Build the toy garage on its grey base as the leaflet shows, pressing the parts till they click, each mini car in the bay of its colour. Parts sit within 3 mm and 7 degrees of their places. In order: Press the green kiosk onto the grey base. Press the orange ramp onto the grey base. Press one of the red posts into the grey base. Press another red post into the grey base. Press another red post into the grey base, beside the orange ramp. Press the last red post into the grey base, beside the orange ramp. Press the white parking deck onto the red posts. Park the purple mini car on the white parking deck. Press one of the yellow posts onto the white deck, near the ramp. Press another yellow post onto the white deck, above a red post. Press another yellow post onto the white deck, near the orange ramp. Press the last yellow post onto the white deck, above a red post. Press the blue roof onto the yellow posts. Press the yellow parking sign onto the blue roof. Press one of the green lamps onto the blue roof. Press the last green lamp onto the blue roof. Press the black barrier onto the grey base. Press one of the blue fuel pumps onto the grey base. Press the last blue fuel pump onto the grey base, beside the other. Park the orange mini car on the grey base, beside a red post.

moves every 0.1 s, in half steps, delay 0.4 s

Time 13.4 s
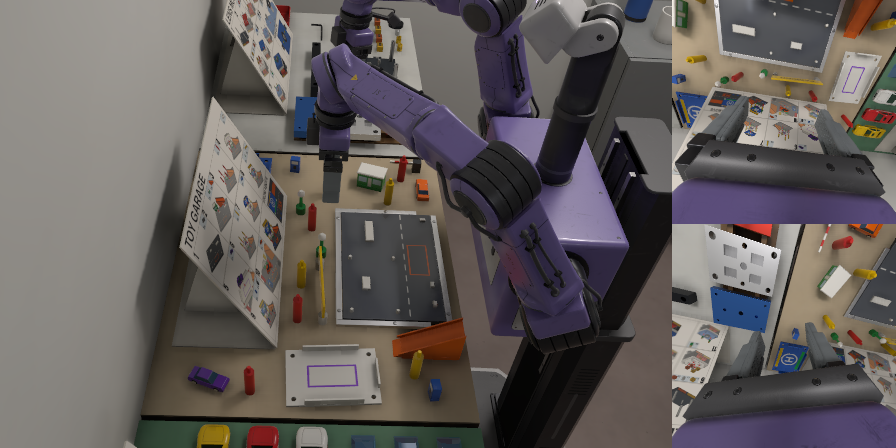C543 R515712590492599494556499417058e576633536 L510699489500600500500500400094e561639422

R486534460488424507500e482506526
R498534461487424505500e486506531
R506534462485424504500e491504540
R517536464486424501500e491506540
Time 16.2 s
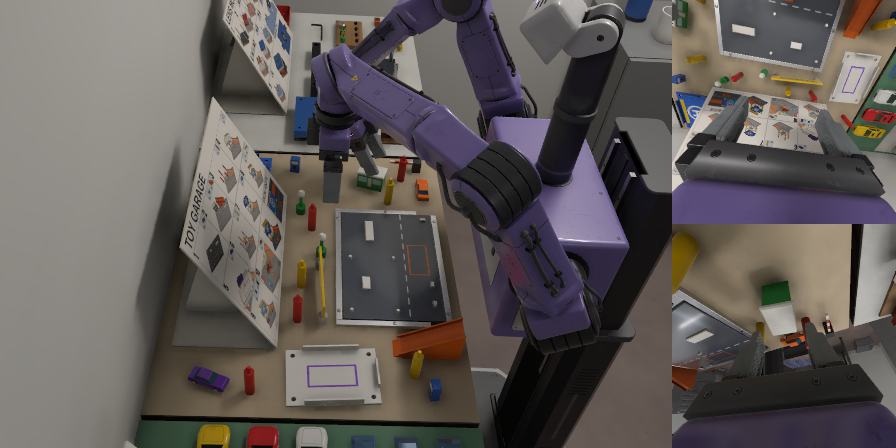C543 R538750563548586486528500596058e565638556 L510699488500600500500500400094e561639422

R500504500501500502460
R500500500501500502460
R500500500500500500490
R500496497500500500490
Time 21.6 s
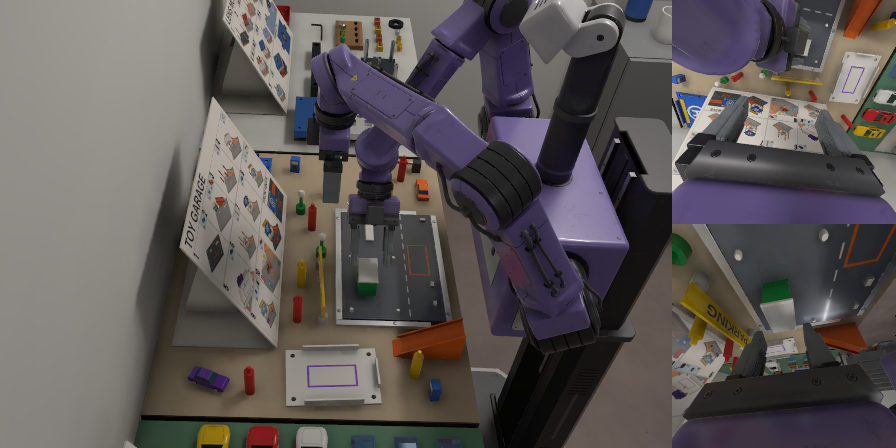C543 R531744482501586449600500502052e578632535 L510699489500600500500500400094e561639422

B461500498
B453500496
R508496501 B453501496
B462501497
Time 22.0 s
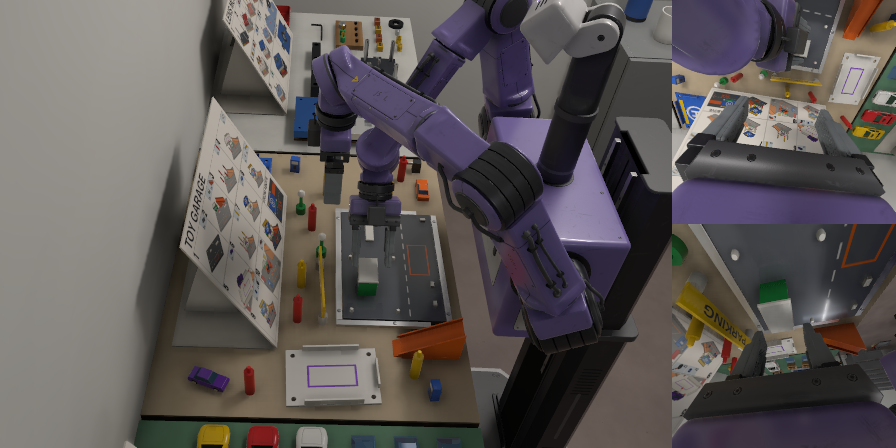C543 R535745481502586449600500503052e582632535 L513699488501600500501500400094e566639421

B477500499
hold
hold
hold
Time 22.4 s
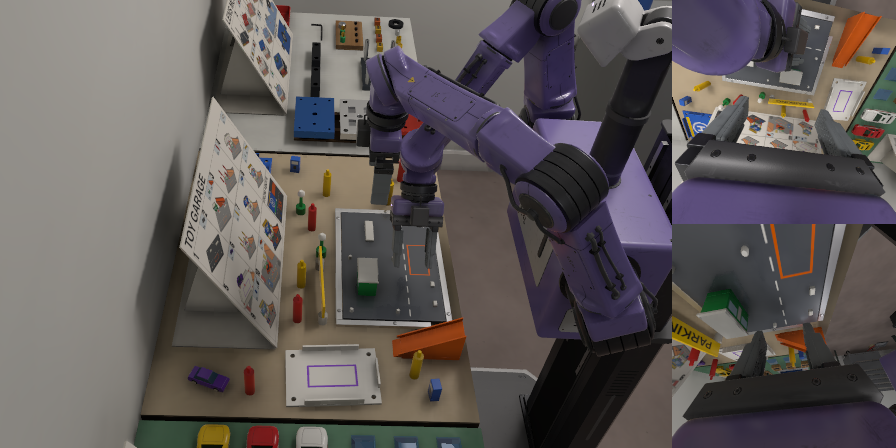C543 R556744482500586449600501502052e602632536 L535698489499600500500500400094e584639422

hold
hold
hold
hold
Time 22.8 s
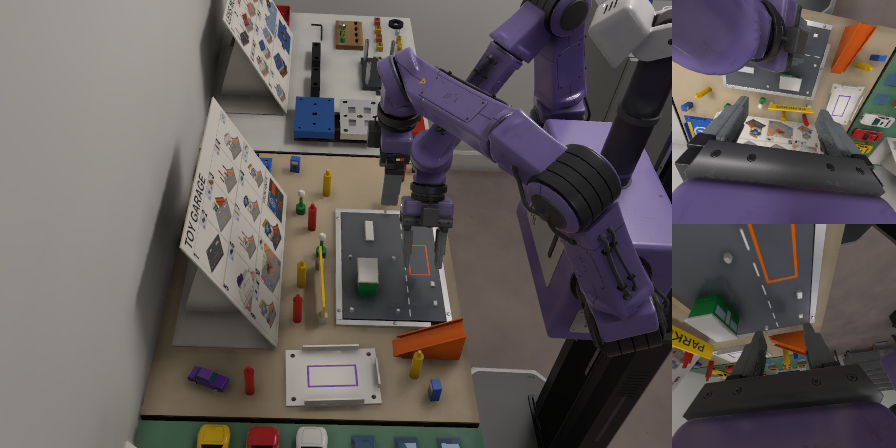C543 R556745482501586449600500502052e604632536 L535699489500600500500500400094e586639422

hold
hold
hold
L514498482500500500494
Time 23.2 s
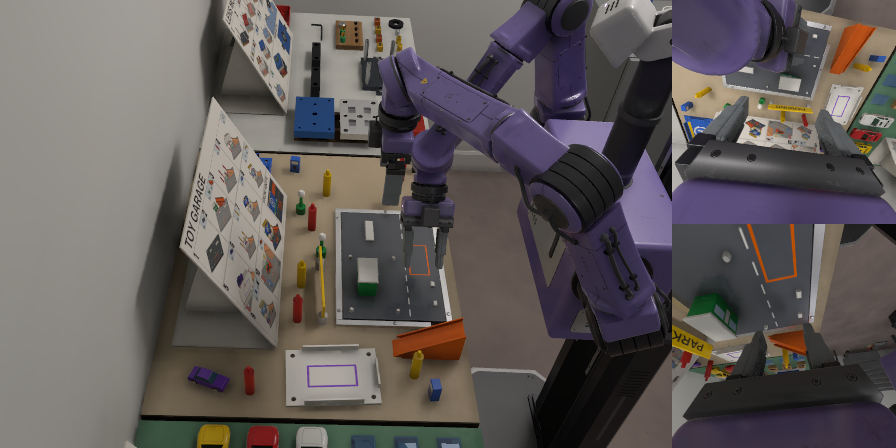C543 R557744482500586449600501502052e604632536 L536699489500600500500500400094e586639422

L525504460500500500479
L540530434
L549562416500500500489
L557582407e521506400
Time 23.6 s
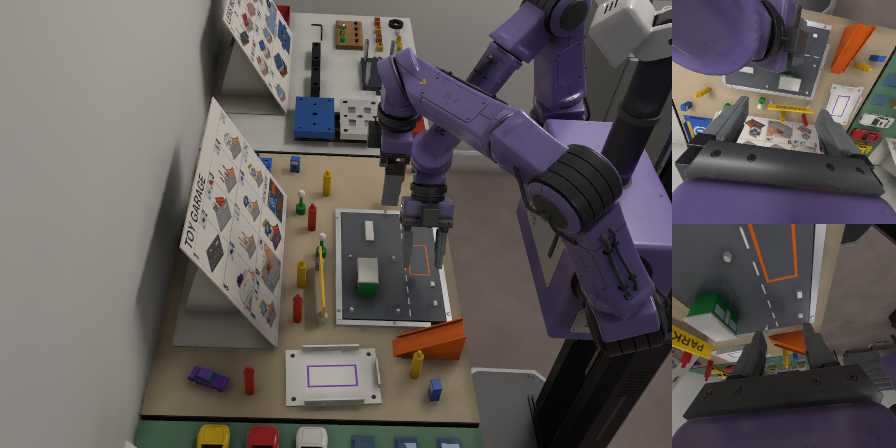C543 R557744482501586449600500502052e603632536 L536699489500600500500500400093e586639422

L559588403e511522390
L560590405e507536388
L559592406499498498500e506546391
L557592410e511548403
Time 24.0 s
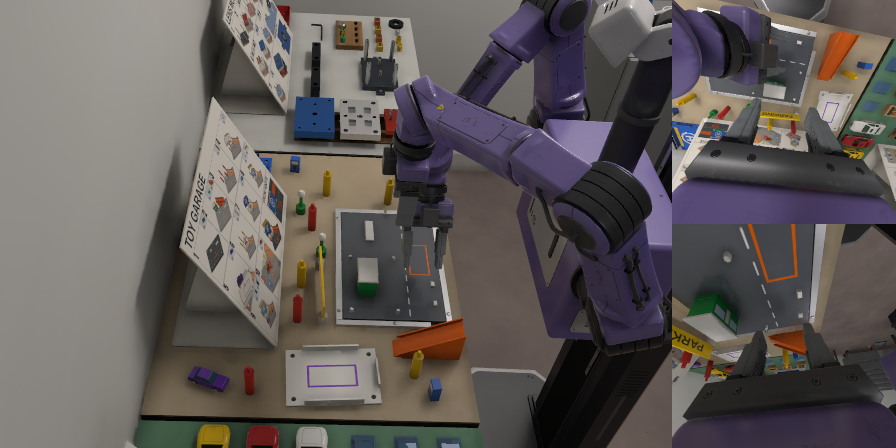C543 R557744482501586449600500502052e603632536 L544706476499600500500500400062e591637411

L552592417e514542421
L537584440e508532448
L523570464e496522475
L511548484
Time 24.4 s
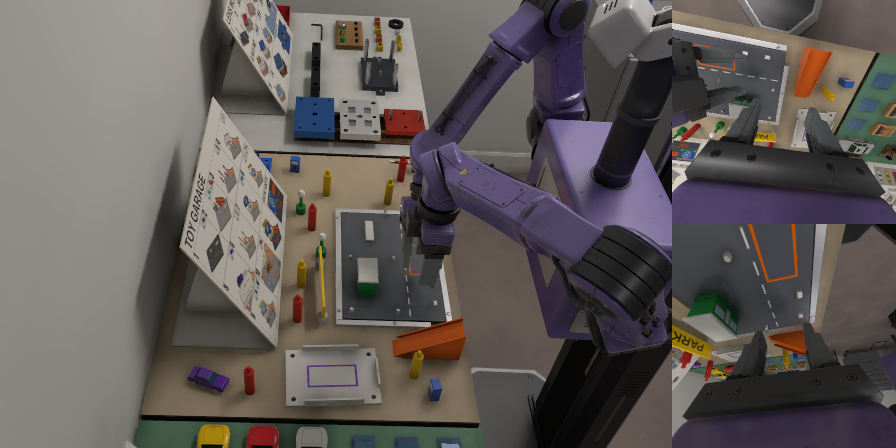C543 R557744482501586449600500502052e603632536 L556726456500600501501501400062e594645385

L504530495
L500516500
L500510500
hold
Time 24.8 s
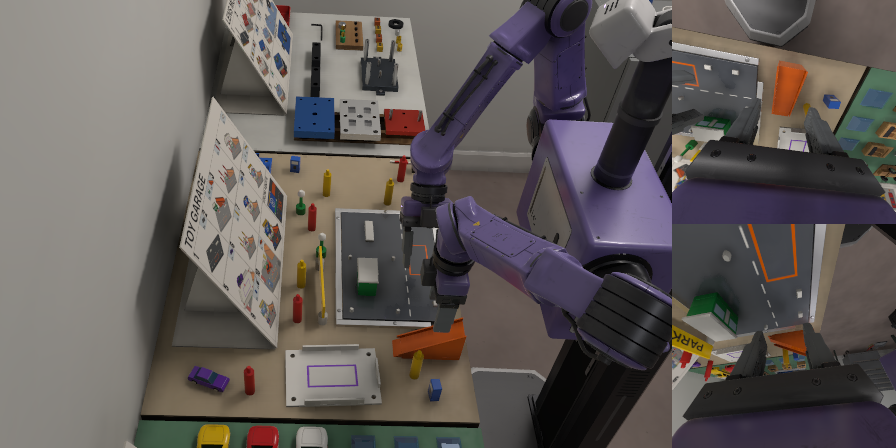C543 R557744482501586449600500502052e603632536 L561739448500600500501500400062e595650378

hold
hold
L500520500
L500540500
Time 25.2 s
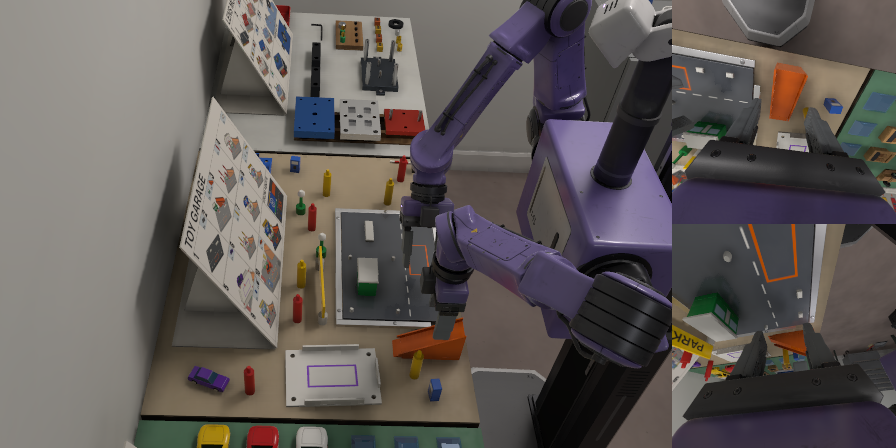C543 R557744482501586449600500502052e604632536 L562742447500600500501500400062e593651379

L502554499e470512511
L500554500e469514509
L500548500
L500536500501500502500
